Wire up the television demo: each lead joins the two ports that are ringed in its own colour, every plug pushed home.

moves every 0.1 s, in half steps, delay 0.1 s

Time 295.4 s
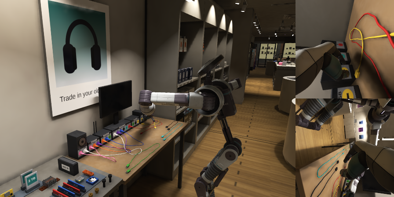C514 R608680794426566493499488401016t521533653i523584655m509554592e746600811 L491703796438566542452510413013t521465653i523418655m509446590e499606657

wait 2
Lt500496500i500503500
Lt500495500i500504500
Lt500495500i500504500
Lt500495500i500504500
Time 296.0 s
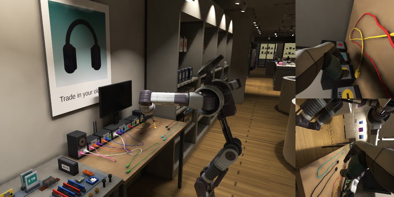C514 R608680794426566493499488401016t521533653i523584655m509554592e746600811 L491703796438566542452510413008t521462653i523421655m509445592e499606657

Lt500495500i500504500
Lt500495500i501505500
Lt500495500i501505500
Lt500495500i501505500
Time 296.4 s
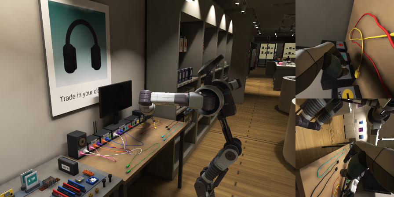C514 R608680794426566493499488401016t521533653i523584655m509554592e746600811 L491703796438566542452510413001t521457653i524425655m509445592e499606657

Lt500495500i500505500
Lt500495500i500505500
Lt500496500i500505500
Lt500496499i500504499
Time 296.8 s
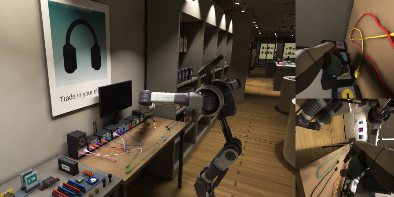C514 R608680794426566493499488401016t521533653i523584655m509554592e746600811 L491703796438566542452510413000t522451654i524432655m509445592e499606657

Lt502484494i503516494m500500498
Lt502479492i504520492m500501496
Lt501487496i502512496
Lt500496499i500504499m500500496
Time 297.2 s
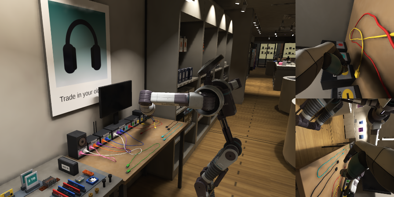C514 R608680794426566493499488401016t521533653i523584655m509554592e746600811 L491703796438566542452510413000t522448653i526434655m509446590e499606657

Lt500498499i499502499m500500496
Lt500500499i500501500m500500498
Lt500508499i499493500m500500502
Lt500516500i498485500m500500506
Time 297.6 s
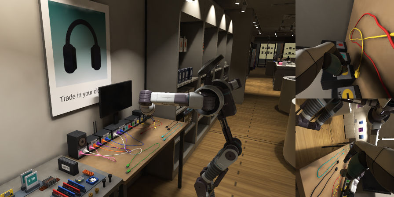C514 R608680794426566493499488401016t521533653i523584655m509554592e746600811 L491703796438566542452510413000t521451653i525432655m509446586e499606657

Lt500518500i498482500m500500507
Li499488500
Li499495500
Lt500502500
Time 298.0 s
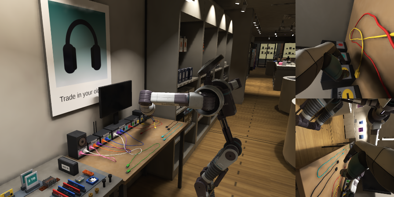C514 R608680794426566493499488401016t521533653i523584655m509554592e746600811 L491703796438566542452510413016t521467653i523416655m509446593e499606657

hold
hold
L502498499t500499500
L508490494
L519476488
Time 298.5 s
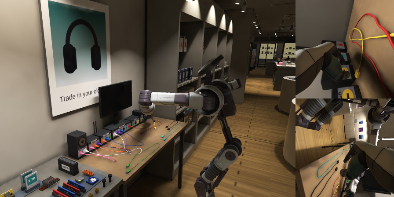C514 R608681794426567493499488401016t521533653i523584655m509554592e746600811 L491702795438567542452510413017t521468653i523416655m509446593e499605656

L525468483
L528466484
L520476487
L510488493498500501500
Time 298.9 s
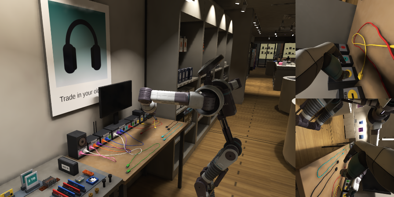C514 R608680794426566493499488401016t521533653i523584655m509554592e746600811 L496696792438566542452510413016t521468653i523416655m509446593e498600654

hold
hold
hold
L507486495499498498500
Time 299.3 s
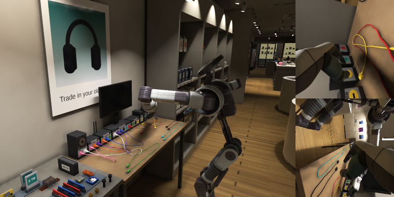C514 R608681794426567493499488401016t521533653i523584655m509554592e746600811 L497695792438567541452510413016t521468653i523416655m509446593e498598654

L510472489498496496500
L493468488496488491500
L470478491493478483500
L460492498492476482500e512448523
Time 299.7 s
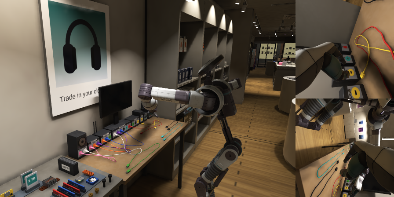C514 R608680794426566493499488401016t521533653i523584655m509554592e746600811 L496690790439570536459510410016t521468653i523416655m509446593e499592654

L459506500493480483500e512464528
L468518501495486489500
L478522501497490493500
L491516500
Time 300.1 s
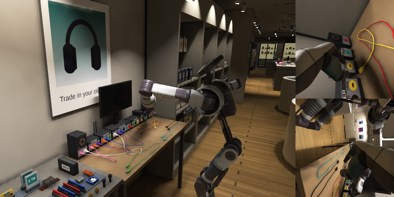C514 R608681794426567493499488401016t521533653i523584655m509554592e746600811 L488693789443578525473510404016t521468653i523416655m509446593e501586659

hold
hold
hold
L502516499503498507500i500501500
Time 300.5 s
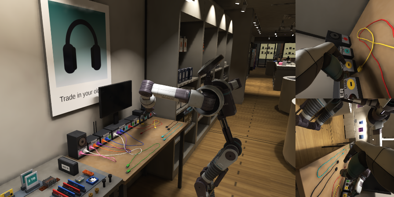C514 R608680794426566493499488401016t521533653i523584655m509554592e746600811 L488693789443578524473510404016t521468653i523416655m509446593e501586659

L506532498505496515500t500499501
L507548497507496521500
L506546499507496521500t500499500e496572500
L506550498505498515500e499562503
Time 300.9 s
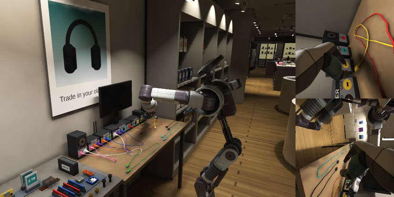C514 R608680794426567493499488401016t521533653i523584655m509554592e746600811 L489700789434571525474510404015t521467654i523417655m509446593e499596658

L504544500504498509500e500550504
L502542499e502542504
L500534500e502532504
L498520501e501520502
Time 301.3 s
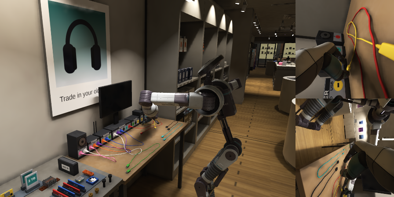C514 R608680794426566493499488401016t521533653i523584655m509554592e746600811 L489710789430566526475511404015t521466653i523417655m509446593e500608660

L504522498e501518502
L500510500e500508500
Lt503501501
hold
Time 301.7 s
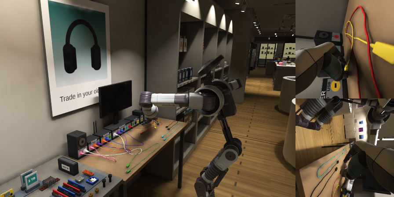C514 R608680794426567493499488401016t521533653i523584655m509554592e746600811 L490712788430566525475510404014t518466653i523417655m509446593e500610660

Lt505501501
Lt504499501i500503500
Lt504496500i501506500
Lt503495500
Lt503494500i501506500
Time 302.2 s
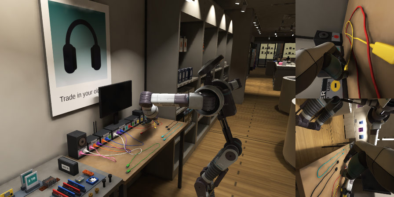C514 R608680794426566493499488401016t521533653i523584655m509554592e746600811 L490712788429566525475510404012t518465653i523419655m509446593e500610660

Li500506500
Lt503495500i500506500
Lt504494500i501507500
Lt504498499i501503499
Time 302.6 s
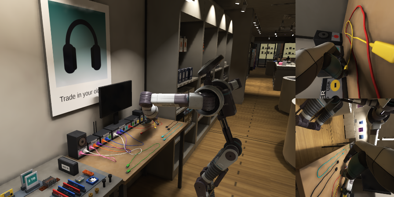C514 R608680794426566493499488401016t521533653i523584655m509554592e746600811 L489712788429566525475510404005t518461653i524426656m509446593e500610660

Lt504492498i501508497m500500498
Lt504486496i502514495m500501496
Lt505481495i503517494
Lt505482495m500500496
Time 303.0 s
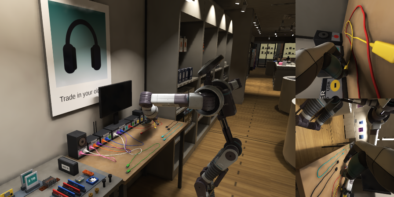C514 R608680794426566493499488401016t521533653i523584655m509554592e746600811 L489712789430566525475510404002t518460653i524428655m509446591e500610660

Lt505482495m500500496
Lm500500496
Lm500500496
L504502498
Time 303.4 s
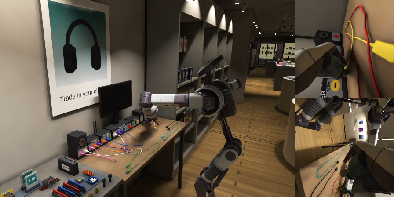C514 R608680794426566493499488401016t521533653i523584655m509554592e746600811 L489712789430566526475511404002t518459653i525428655m509447586e500610660

L516492491500502500500m500500496
L530480485501504502500
L539462490501514508500t504485496i501514495m500500496e495474485
L539456499503522512500t504490497i501509497m500499497e495472485
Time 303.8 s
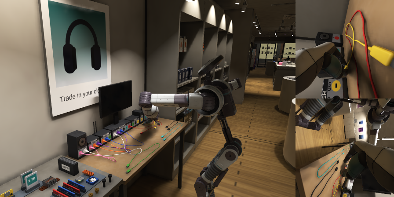C514 R607680794426566492499488401016t521533653i523584655m509554592e746600811 L494709787429565528472511405002t518459653i525428655m509446582e499608657

L521464513504526514500t504491498i501508498e497486484
L500480524505526511500m500498499e498504490
L483492527504518509500t503489497i501510497e499512492
L478502520502510506500t503487497i502512496m500499499e498516496
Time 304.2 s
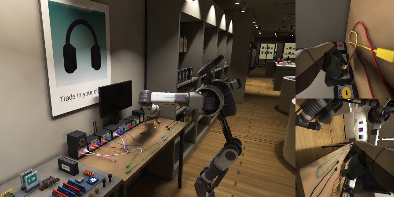C514 R608680794426566493499488401016t521533653i523584655m509554592e746600811 L497702790430558541456510411003t520460653i525428655m509445579e498606655

L486496513501506502500t502489497i501511496
Lt502492498i501508497
L500496500
Li501508498
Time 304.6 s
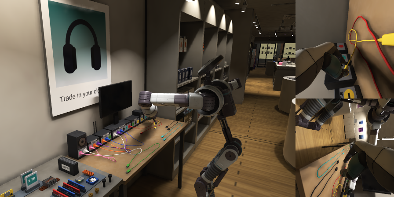C514 R607680794426567493499488401016t521533653i523584655m509554592e746600811 L494702793431557545451510413004t519460653i524428655m509444578e498607655

L498502501502500499500t502490498
L495502504506496498500i501509497
L494500507507494495500t502490497i502510497
L496500506
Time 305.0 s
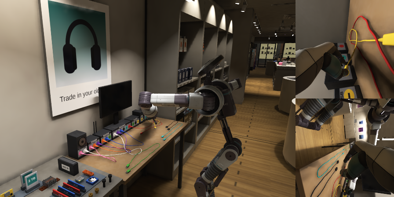C514 R608680794426567493499488401016t521533653i523584655m509554592e746600811 L494702794431556545453512413004t519460653i524428655m509444578e498610654

L498500505502498499500
L496500502
L495500498
L496500500
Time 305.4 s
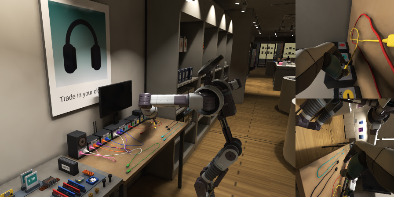C514 R608680794426566493499488401016t521533653i523584655m509554592e746600811 L493702794431557545454514412003t519460653i525428655m509444578e498611654

L500500504
L499500503
L495500498
L496500500
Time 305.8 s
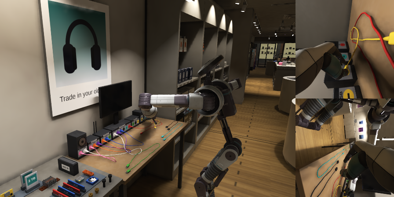C514 R608680794426567493499488401016t521533653i523584655m509554592e746600811 L493702795431557545454514412003t519460653i525428655m509444578e498611654

L500500504
L500500504
L497500499
L496500500
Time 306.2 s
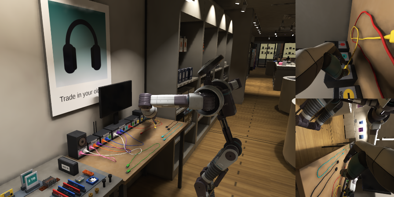C514 R608680794426566493499488401016t521533653i523584655m509554592e746600811 L492702795431557545454514412003t519460653i525428655m509444578e498611654

L498500505
L495502504t502489498i501510497
L493502499t502487497i502512496
L492502501t502485496i502514495
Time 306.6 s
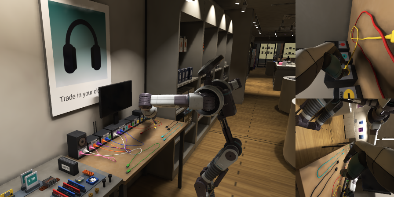C514 R608680794426566493499488401016t521533653i523584655m509554592e746600811 L492702795431557545454514412003t520460653i525428655m509444578e498611654

L496500506t502483495i502516494
L495500504t502481494i502518493
L491500500t503479493i503519493
L490502502
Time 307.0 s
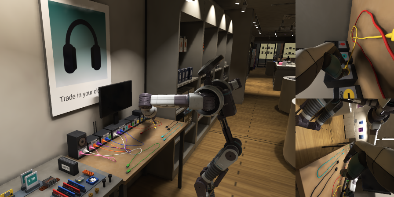C514 R608680794426566493499488401016t521533653i523584655m509554592e746600811 L491702795431557545454514412003t519460653i524429655m509444578e498612654

L492502508e503494512
L493502509494500502500e505474526
L491500508490500507500e506464530
L488502507502500499500e500512496
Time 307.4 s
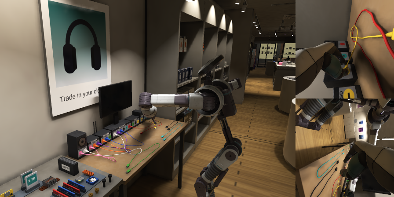C514 R608680794426566493499488401016t521533653i523584655m509554592e746600811 L491702795431557544454512412002t519459653i526429655m509444578e499609656

L499502503505500496500e498514490
L499506498e499504498
Le501496502
hold
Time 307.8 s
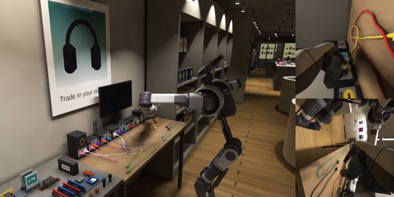C514 R607680794426566493499488401016t521533653i523584655m509554592e746600811 L491702795431558544454513412002t519459653i526428655m509444578e499609656

hold
hold
L497502503
L501502506
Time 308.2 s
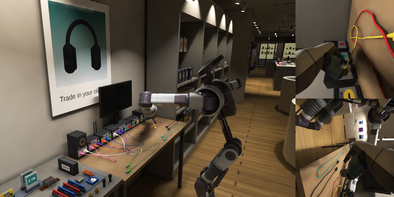C514 R608680794426566493499488401016t521533653i523584655m509554592e746600811 L491702796431557544454512412002t519459653i526428655m509444578e499609656

hold
hold
hold
hold
L495502504t504472490i503527488
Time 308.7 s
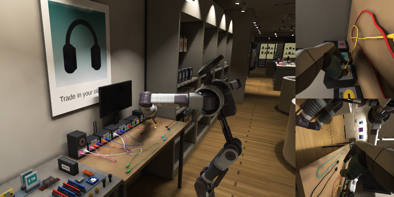C514 R608680794426566493499488401016t521533653i523584655m509554592e746600811 L492702796431557544455512412002t519459653i526428655m509444578e499609657

L492502506501502502500t505470489i504529487
L490502507499502503500
L489502509492502506500
L485500511497500503500
